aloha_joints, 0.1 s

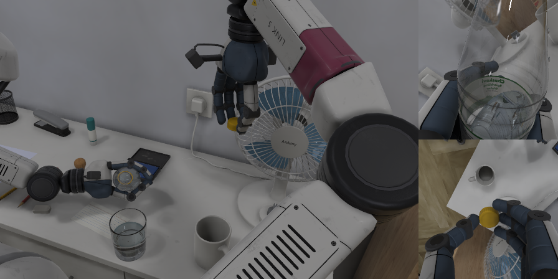R joints 145 38 89 80 115 115 -172, 588 -243 357, 0 -1 -100, 78 63 -1, 26, tips 0 -21 145, 23 15 145, 0 23 147, -23 15 145. L joints 109 39 60 108 -76 31 19, 651 -21 108, 50 -87 0, -57 -33 -76, 0, tips 0 16 141, 23 4 143, 0 2 145, -23 4 144. Torso joints 106. Camera 52 -351 660, 81 24 -54, 32 -95 6
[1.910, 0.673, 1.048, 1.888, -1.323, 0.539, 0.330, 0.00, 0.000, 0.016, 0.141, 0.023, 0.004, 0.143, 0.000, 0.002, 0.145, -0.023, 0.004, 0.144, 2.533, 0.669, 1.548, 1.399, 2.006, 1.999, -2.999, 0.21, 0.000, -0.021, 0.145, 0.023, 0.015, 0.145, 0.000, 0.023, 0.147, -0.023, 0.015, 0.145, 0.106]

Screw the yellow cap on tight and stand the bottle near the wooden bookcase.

[1.913, 0.674, 1.047, 1.890, -1.318, 0.535, 0.326, 0.00, 0.000, 0.006, 0.138, 0.023, 0.009, 0.142, 0.000, 0.009, 0.142, -0.023, 0.009, 0.142, 2.533, 0.670, 1.548, 1.399, 2.006, 1.999, -2.999, 0.09, 0.000, -0.015, 0.143, 0.023, 0.016, 0.145, 0.000, 0.011, 0.144, -0.023, 0.015, 0.145, 0.106]
